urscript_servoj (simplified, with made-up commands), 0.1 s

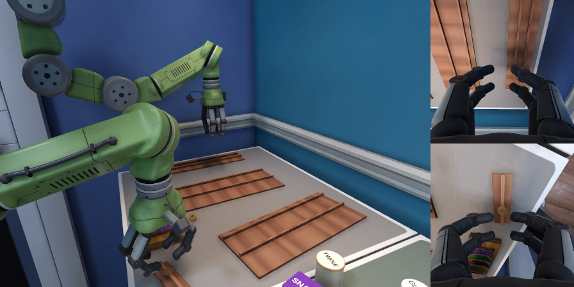R joints -3 -50 41 111 137 129 -65, 260 -171 32, -3 7 -100, -93 -38 0, 25, tips 18 -21 131, 18 21 130, -18 21 130, -18 -21 131. L joints 8 -5 61 57 118 150 22, 516 258 140, 0 0 -100, -3 100 0, 28, tips 18 22 146, 18 -22 146, -18 -22 146, -18 22 146. Torso joints 748. Base. Camera 241 -589 386, 30 90 -31, 94 -33 -5
right: servoj([-0.0550, -0.8804, 0.7208, 1.9352, 2.3997, 2.2536, -1.1285])
right: rq_move(204)
right: set_thumb([0.018, -0.021, 0.131])
right: set_index([0.018, 0.021, 0.130])
right: set_middle([-0.018, 0.021, 0.130])
right: set_ring([-0.018, -0.021, 0.131])
left: servoj([0.1362, -0.0859, 1.0678, 0.9970, 2.0636, 2.6131, 0.3892])
left: rq_move(199)
left: set_thumb([0.018, 0.022, 0.146])
left: set_index([0.018, -0.022, 0.146])
left: set_middle([-0.018, -0.022, 0.146])
left: set_ring([-0.018, 0.022, 0.146])
set_torso([0.748])
set_base([0.000, 0.000, 0.0000])

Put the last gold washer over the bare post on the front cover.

right: servoj([-0.0539, -0.8627, 0.6870, 1.9234, 2.4275, 2.2088, -1.1035])
right: set_ring([-0.018, -0.020, 0.131])
left: rq_move(198)
